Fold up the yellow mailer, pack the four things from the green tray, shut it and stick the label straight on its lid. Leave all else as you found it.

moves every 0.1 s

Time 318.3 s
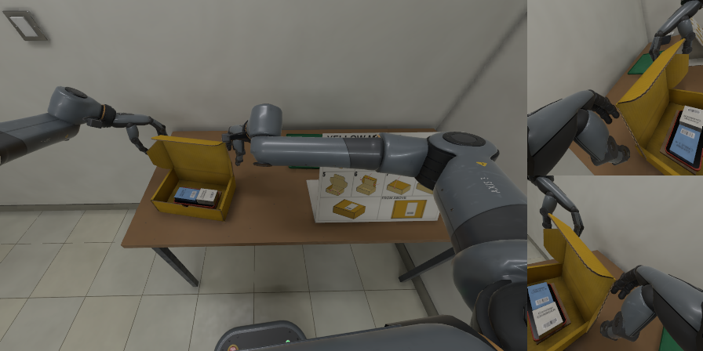C548 R475610371476597499464492593052t517512624i527581625m506581624r484581621e580562314 L407609382522597492437508423053t517488624i527419625m506419625r484419621e393547285 E493549

R497499502
hold
R500500499
hold
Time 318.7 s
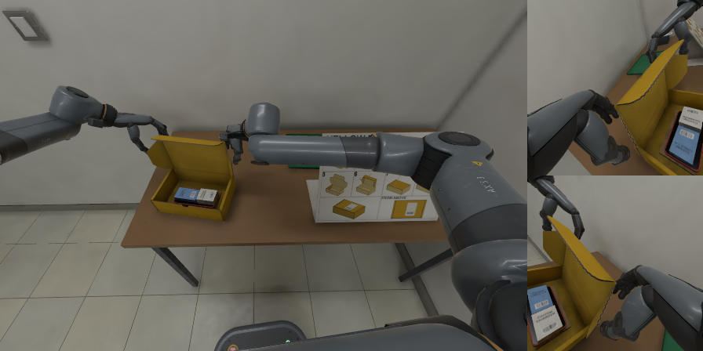C548 R474609372476597499464492593052t517512624i527581625m506581624r484581621e579562314 L407609382522597492436508423053t517488624i527419625m506419625r484419621e393547285 E493549

hold
hold
R501501499
hold
R500500500
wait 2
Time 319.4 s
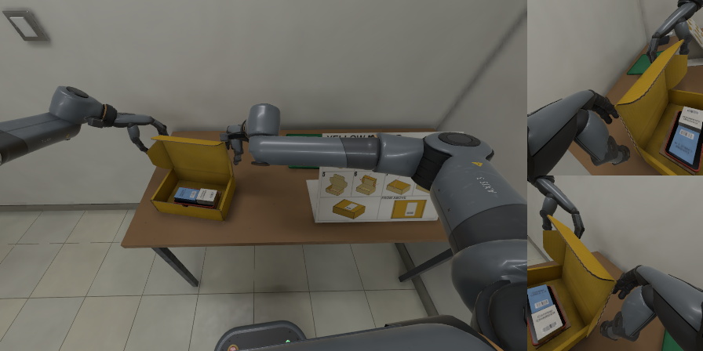C548 R474610372476597499464491593052t517512624i527581625m506581624r484581621e579562314 L407609382522597492436508423053t517488624i527419625m506419625r484419621e393547285 E493549

R494499498 L506499497500501500500e498492497
R487498496500499500500 L512498493
R484498495501499501500 L513498490500501499500
R484499495501499502500 L513499489501501497500
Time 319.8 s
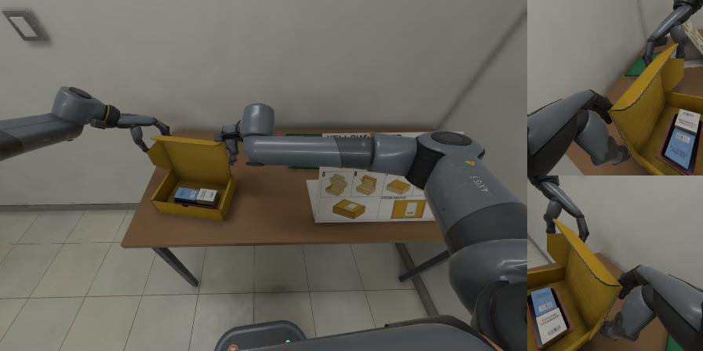C548 R470609370475597500463491592052t517512624i527581625m506581624r484581621e576563315 L411609379523597491436508424053t516488624i527419625m506419625r484419621e391543283 E493549

R484502494501499502500 L513501489501501497500
R486504494502499502500 L512503490501501498500
R491507491504500502500t501501500 L507506489502501497500t501499500
R496510489504500502500 L501510488503500496500
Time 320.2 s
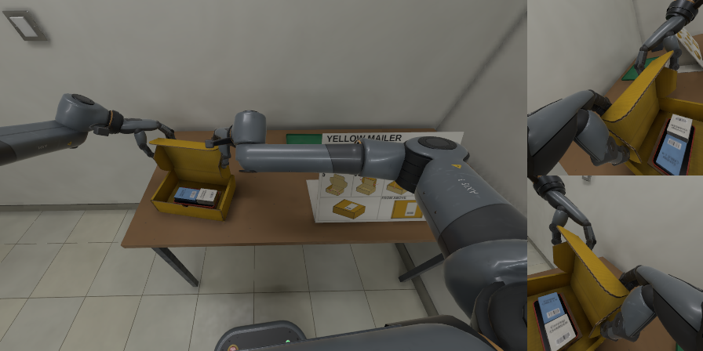C548 R464611368473596503462487592053t516511623i527581625m506581624r484581621e573566315 L416610375527596493435513425053t516488624i527419625m506419625r484419621e388542279 E493549

R497513488504500502500t501502500 L498513488504499497500
R498514489505500502500e504512495 L498514489504500497500
R499515490505501503500i500499500 L497515490504500496500
R499515491505501503500 L497515491504500496500t501498500
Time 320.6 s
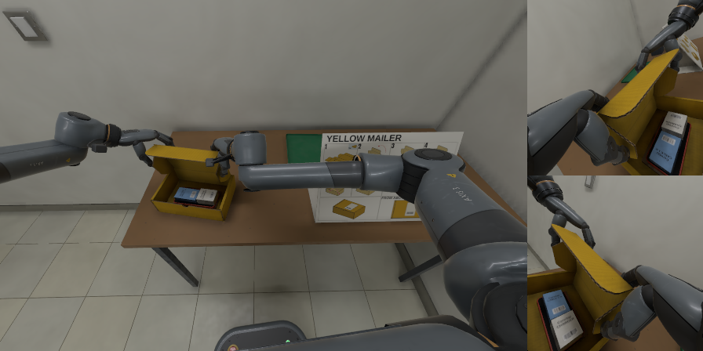C548 R464616364469595509463479591053t517512623i527582625m506581624r484581621e575572313 L415616371531595499436521426053t516488624i527418625m506419625r484419621e384545273 E493549

R499516491505500502500 L498515491503500496500
R499514492504500502500t501502500i500498500 L498514492503499496500t501498500
R500509495 L499509495i500502500
R500505498 Lt501499500
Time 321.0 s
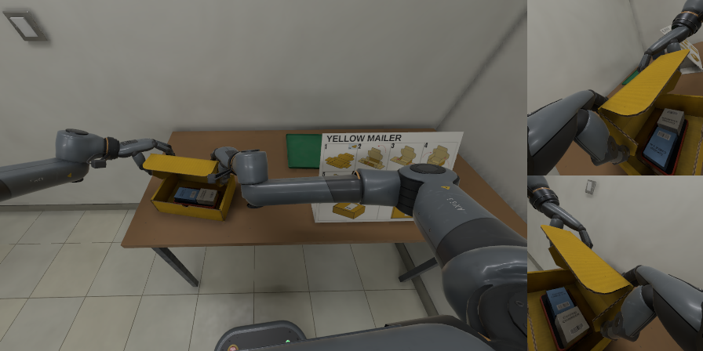C548 R463621361467593515464473589053t517512623i527582625m506581624r484581621e576578310 L414621368536593504438527426053t517487624i527418625m506419625r484419621e381549270 E493549

R500502500500500500500i500497500 Li500503500
R500502500
L500501500t501499500
R500502500 L500502500501500500500i500503500
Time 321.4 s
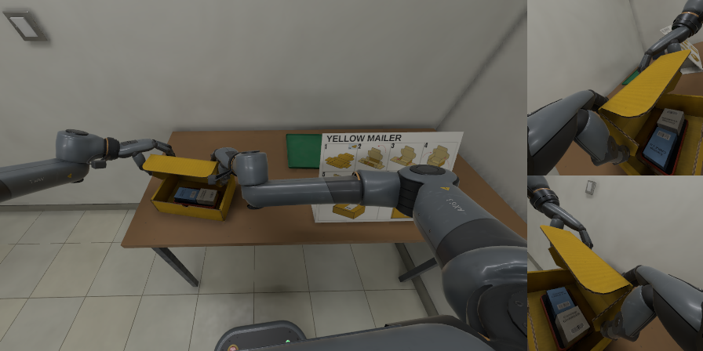C548 R463621361466593515464473589053t517513623i527582625m506581624r484581621e576578310 L414621368536593504438527426053t517488624i527418625m506419625r484419621e381549270 E493549

R501507497502500501500i500496500 L499507497502500498500
R501513494505501502500 L498512495503500497500
R501517493506501502500 L498516494504500496500
R501517494506501502500 L497517495505500495500
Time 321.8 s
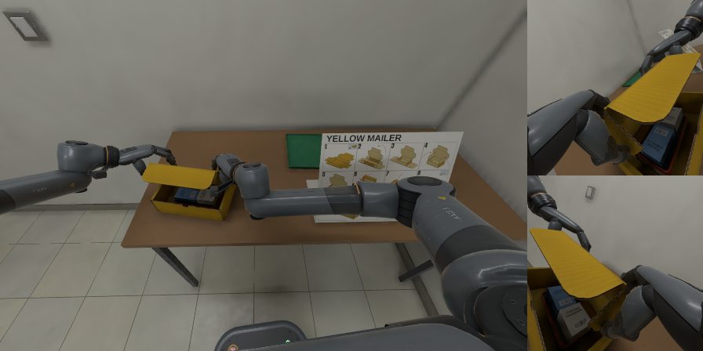C548 R463626358464591521466466587052t517513623i527581625m506581624r484581621e577583307 L414626366541591508439534428052t517488624i527419625m506419625r484419621e380553268 E493549

R501517496505500503500 L497517497504499496500
R502515498504500503500e502512492 L498515499503499497500t500499500i500503500
R502510500 L499509500502500498500
Rt500501501 L499504500
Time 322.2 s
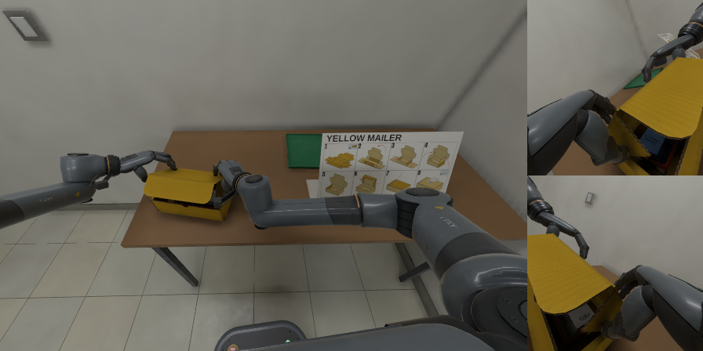C548 R464630357461588526467460586052t517512623i527581625m506581624r484581621e578588304 L413630365545589512441540430052t517488624i527419625m506419625r484419621e380558267 E493549

hold
hold
R507489500501501498500 Li500502500
R512475497501501497500
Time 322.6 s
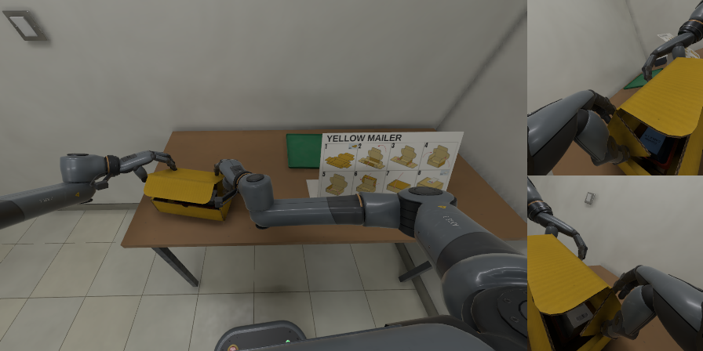C548 R466627357463589527467460585051t517513624i526579625m506581624r484581621e579587304 L413630365545589512441540430052t517488624i527419625m506419625r484419621e380558266 E493549

R510461492501500498500t501502499i500500499e514478506 Lt500499500
R505456487501500498500t500500499i500502500e509477508
R496454482502502498500e499482510
R487458479503504498500e485488513 L500502500
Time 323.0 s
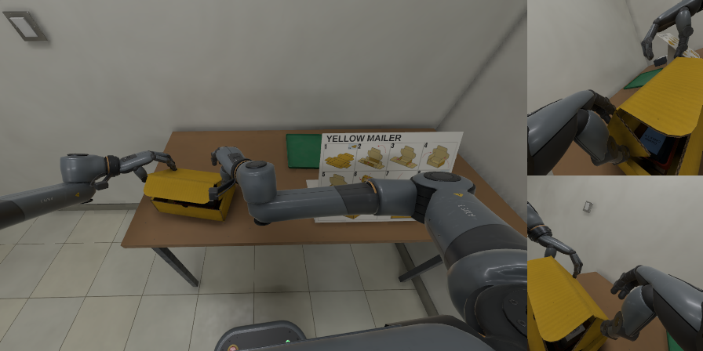C548 R466609351465589530467459585051t517513624i527580625m506581624r484581621e582579307 L413630365545589512441540429052t517488624i527419625m506419625r484419621e380559267 E493549

R475472481507507498500t500499500i500501500e466500514
R466488484510511497500e448510513
R461498487512513496500e438513509
R461502489513513496500e435511504
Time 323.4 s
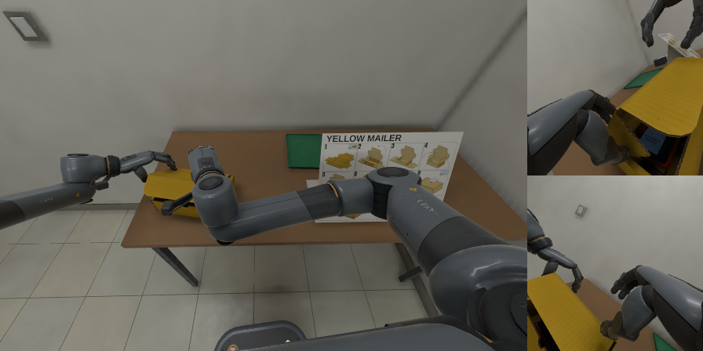C548 R452604345475584548479447582052t517513624i527581625m506581624r484581621e563582312 L413630365545589512441540429052t517488624i527419625m506419625r484419621e380559267 E493549

R462504489514513497500e436508499
R462505489513513497500e436506493
R462506491512513497500e437503487
R463509494510512497500e442501483
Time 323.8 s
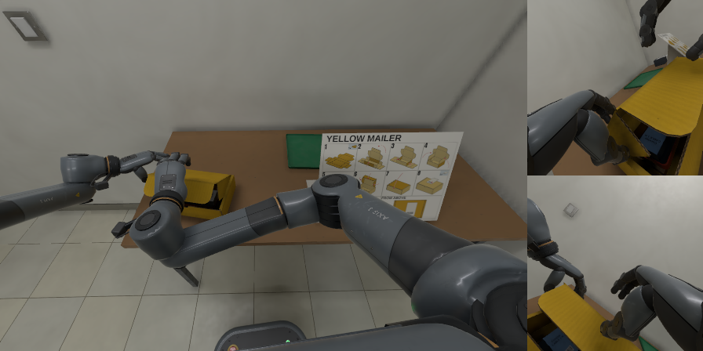C548 R437606341490574566492433574052t517513624i527581625m506581624r484581621e536584309 L413630365545589512441540429052t517488624i527419625m506419625r484419621e380559267 E493549

R471515501506507498500 Li500503500
R481519508500502499500e478498492 L499501502
R492516510496500499500e492494500 L495500509501500502500t500499500
R499509506494500500500e499493503 L491498517501501505500
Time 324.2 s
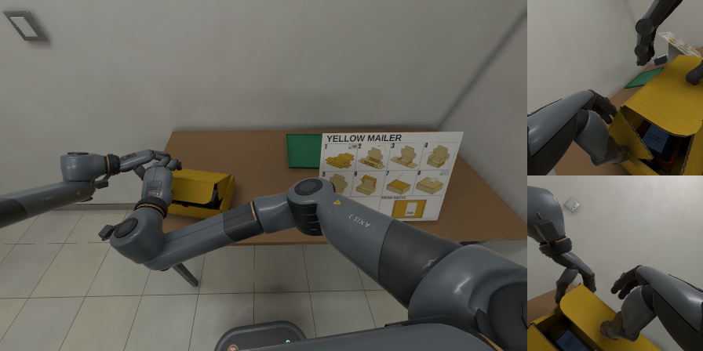C548 R430612344495575566493433574052t517513624i527581625m506581624r484581621e523583305 L411630368543589513440539430051t517487624i526421625m506419625r484419621e381559268 E493549

R500507504493500500500 L494498519499503508500
R500506503493500500500 L500499517496506512500t500501500i500499500
R501506503494499499500 L504501514495507514500i500498500
R501506503494499499500t500499500 L505500514495507514500
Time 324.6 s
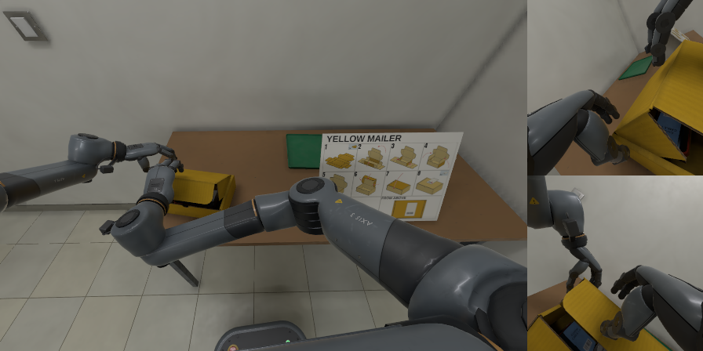C548 R430615345495581559493441580051t517513624i527581625m506581624r484581621e524583305 L411631374528596505429524434051t517487624i527420625m506419625r484419621e387558277 E493549

R501507504494500500500 L506501513494507514500
R500507504494500500500 L505501514494507514500i500499500
R500507504495500500500 L505502513494507514500
R501507504496500500500t500499500 L505504512494507514500
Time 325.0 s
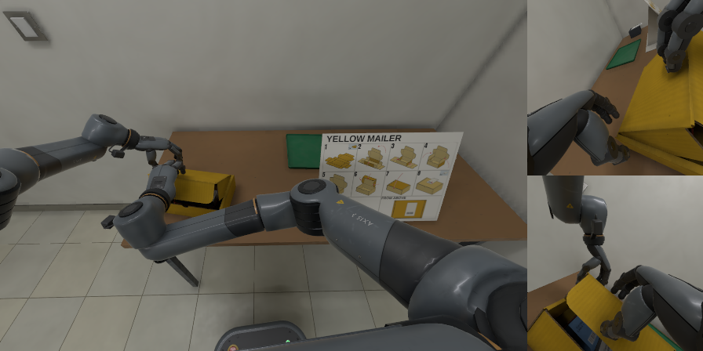C548 R430618346495585552493448585052t517513623i527581625m506581624r484581621e525584305 L412632379508600494419503441052t517488624i527419625m506419625r484419621e397556288 E493549

R501507504496500499500 L505511508496505511500
R501506505496500499500 L505519504498503507500
R500506504497500500500t499499500 L502521497499502504500
R500506503498500500500 L500516493
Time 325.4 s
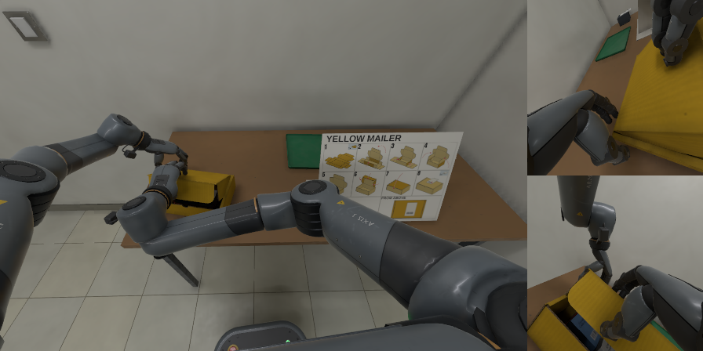C548 R430620347496588547492453588053t517512623i527581625m506581624r484581621e525584304 L413638380498600490417493445052t517488624i527419625m506419625r484419621e404561293 E493549

L499508494500500500500
R500501501499500500500i500499500
L501502498
Li500502500
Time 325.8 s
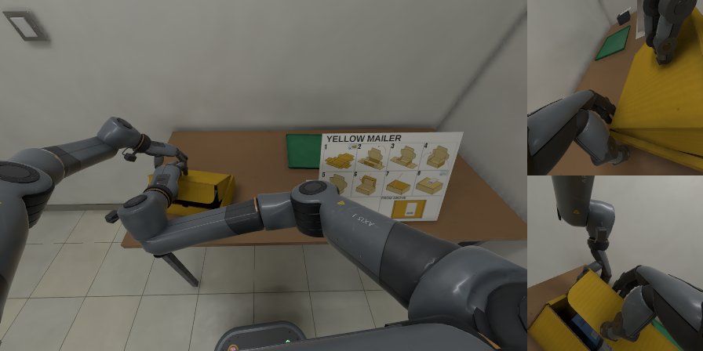C548 R430621347496589546492454588054t517511623i527581625m506581624r484581621e525585304 L413640379498600491417493444053t517488624i527418625m506419625r484419621e403560292 E493549

R500502501t500501500
R501506505498500500500
R501510508495500499500 Li500503500
R501512510493500499500t500502500 L501502499
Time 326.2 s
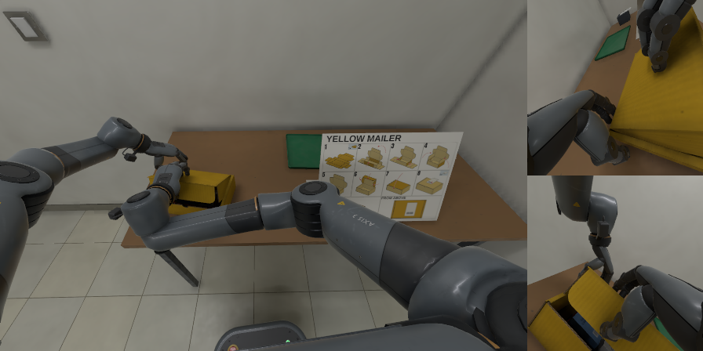C548 R430623349497591542492458591054t517511623i527581625m506581624r484581621e525585304 L413640379498600491417493444053t517488624i527418625m506419625r484419621e403560292 E493549

R501513509493500500500e500499501
R501514506494500500500 Li500503500
R500515503495500499500r500498500
R499514497496500499500t500507500i500496500m500499500r501494500e498498501
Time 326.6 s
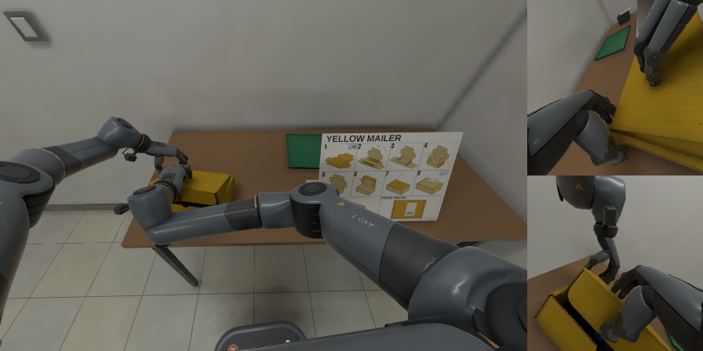C548 R430629351497594534492466594057t517509623i527582624m506582624r484580621e524585304 L413639379498600491417493444053t517488624i527418625m506419625r484419621e403561292 E493549

R499512493495500499500t500510500m500498500e499494503 L500501499i500503500
R499506492492500499500m500497500e499494503 L497497504
R499502492488499499500t500508499m500495499r500499500 L495491509i500503500
R499500493487499499500t500506500i500494500 L494483508
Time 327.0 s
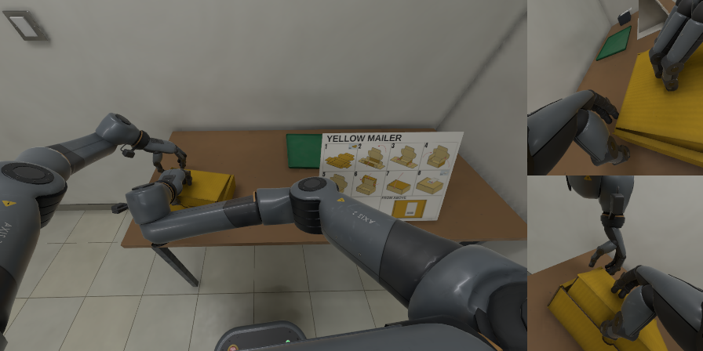C548 R430630347498598522492478597051t517514623i527582625m506582624r485576621e524583305 L412637382498600490417493445051t517488624i526421625m506419625r484419621e406562293 E493549

R499500494486500499500t500506500m500496500e498493503 L493478503i500499500
R499501495487500499500t500506500i500494500m500496500r500498500e497488505 L490476501i500498500
R498503497487499499500t500496500i500501500m500501501r499506500e497490504 L490476500
R499507499488500499500m500502500 L492478500
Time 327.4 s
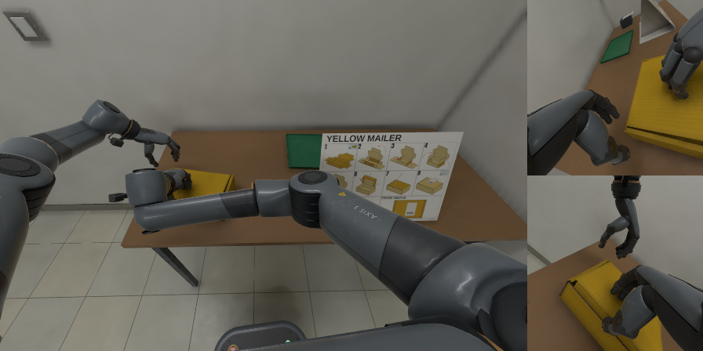C548 R430631345499600503491497600046t517517624i527579625m506579625r485577621e523579307 L408627382498600491417493445052t517488624i527420625m506419625r484419621e404558293 E493549

R500510499490500499500e496496500 L493481500
R500513499i500502500r500502500e497495501 L494484501
R500513500e498497501 L495488500
R500508500e499499500 L498493500
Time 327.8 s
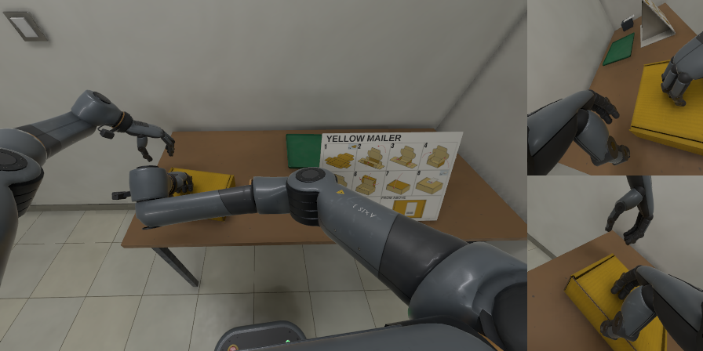C548 R429635345500600498491502600051t517513624i527581624m506581624r484581621e522578307 L405620382498600491417493444052t517488624i527420625m506419625r484419621e403554293 E493549

R500508499
hold
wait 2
Rm500501501
hold
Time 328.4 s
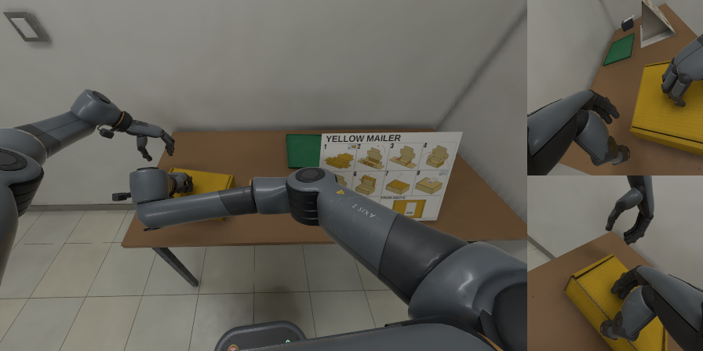C548 R429635345500600499491501600052t517513624i527581624m506581624r484581621e522578307 L406620382498600491417493445052t517488624i527419625m506419625r484419621e403554293 E493549

L499502502
hold
Rm500501502
hold
hold
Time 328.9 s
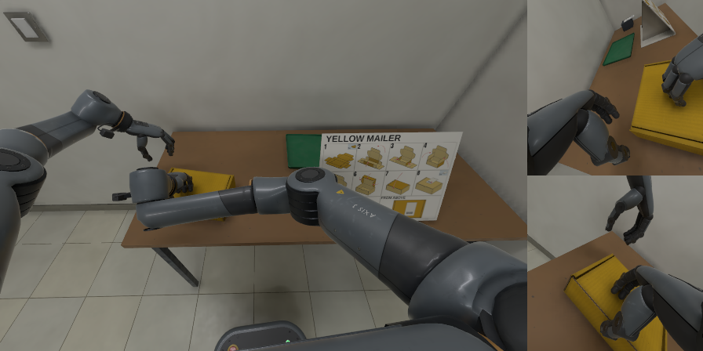C548 R429635345500600499491501600051t517513624i527581624m506581624r484581621e522578307 L406621382498600491417493445052t517488624i527419625m506419625r484419621e403555294 E493549

R500495500 L498494497500497500500
R501482500i500501501 L497486494501495500500
R503467502499499500500 L497479490502494499500
R507458503501498501500i500499500m500499499 L498477488502493499500
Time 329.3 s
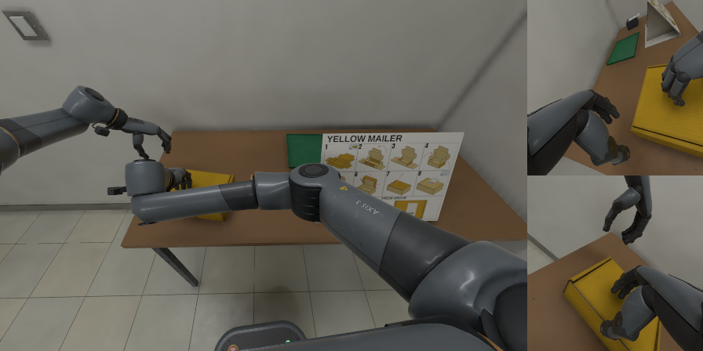C548 R430628345500600497491503600053t517513624i527582625m506582626r484581621e524575308 L405616379499600492421494439052t517488624i527419625m506419625r484419621e397546287 E493549

R517457508504495502500e526486516 L498475487503492499500e480469478
R528462515506491504500e541487519 L498475487503492499500e483471477
R535467520508488505500 L498475487502492499500
R538470521509488505500 L498474487502492499500
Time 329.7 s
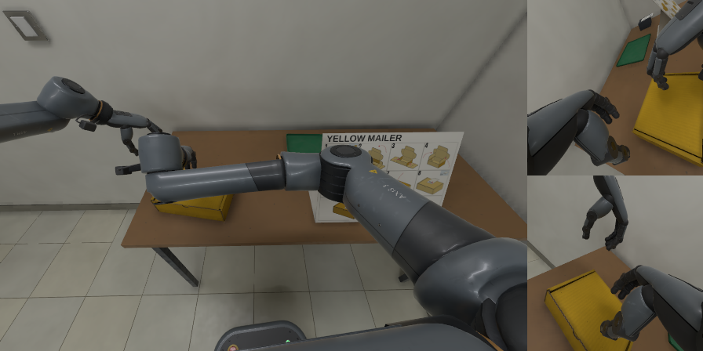C548 R440611351495600506479493597052t517513624i527581625m506581625r484581621e539570316 L404605374501600496428497430052t517488624i527419625m506419625r484419621e389533278 E493549

R539471521509488505500 L498473486502491499500
R539472520509487504500 L497473485502491499500
R539472521509487504500e555489498 L497474486502492499500
R539472521509487505500e554488494 L497474487502492499500
